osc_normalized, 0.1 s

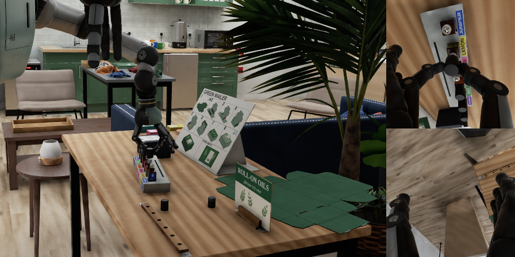R 365 -303 499, 0 0 -100, 0 100 0, 126, tips 0 -75 145, 23 74 147, 0 74 147, -23 74 147. L 431 411 131, 8 0 -100, -99 9 -8, 17, tips 0 20 144, 23 -77 145, 0 -15 146, -23 -86 142. Base. Camera 487 -1164 566, 5 97 -22, 100 -5 3

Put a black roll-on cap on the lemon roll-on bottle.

[0.000, 0.000, 0.000, 0.000, 0.000, 0.000, -1.00, 0.000, 0.000, 0.000, 0.000, 0.000, 0.000, 0.000, 0.000, 0.000, 0.000, 0.000, 0.000, 0.001, 0.001, -0.014, 0.008, 0.006, 0.000, 0.96, 0.000, 0.000, 0.000, 0.000, 0.000, 0.000, 0.000, 0.000, 0.000, 0.000, 0.000, 0.000, 0.000, 0.000, 0.000]
